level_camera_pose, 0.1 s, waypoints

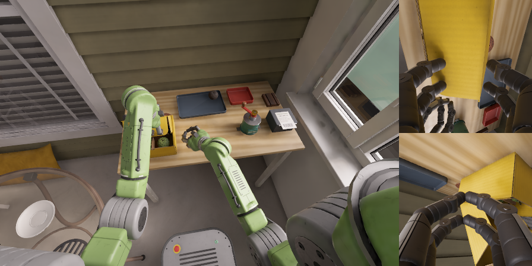R -51 679 454, -46 60 66, -71 21 -68, 0, tips 18 -6 147, 18 6 147, -18 3 145, -18 -11 145. L -185 581 454, -6 90 42, -13 -43 89, 55, tips 18 36 147, 18 -35 147, -18 -36 147, -18 36 146. Base. Camera 810, 0 82 57, 100 0 0
R487670364454560566429521432000t500500500i500500500m500500500r500500500 L454645363494590542487457589055t500500500i500500500m500500500r500500500 B500500500

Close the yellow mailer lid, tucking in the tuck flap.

R486671364446569548448518416000t500504497i500494497r500502500 L454646364494590543487456589055m500501500
